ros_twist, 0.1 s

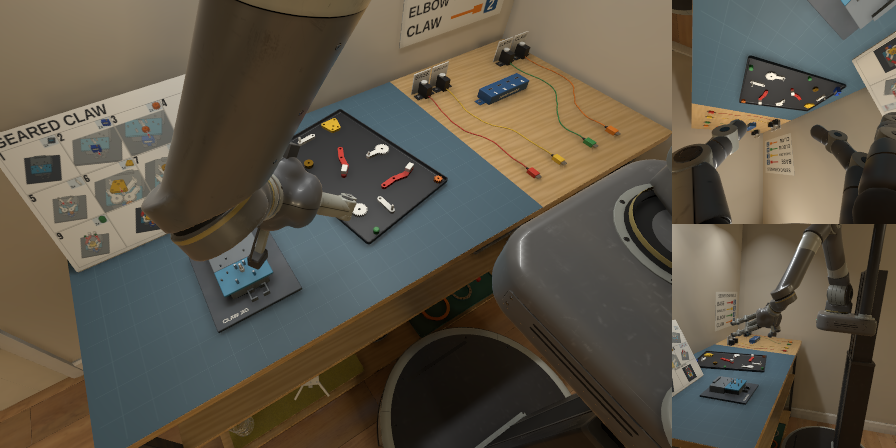R 426 267 1041, 48 -55 -69, 81 57 11, 87, tips 0 -63 176, 30 124 158, 0 47 176, -30 124 158. Base. Camera 53 415 1474, 53 -27 -80, -50 -87 -4

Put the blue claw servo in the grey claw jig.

twist: {linear: {x: 0.160, y: 0.026, z: -0.028}, angular: {x: 0.82, y: 0.08, z: -1.05}}
gripper: {position: 0.067}
thumb: {thumb_x: 0.000, thumb_y: 0.028, thumb_z: -0.001}
index: {index_x: 0.000, index_y: 0.000, index_z: 0.000}
middle: {middle_x: 0.000, middle_y: -0.042, middle_z: -0.050}
ring: {ring_x: 0.000, ring_y: 0.000, ring_z: 0.000}
cmd_vel: {linear: {x: 0.000, y: 0.000}, angular: {z: 0.00}}
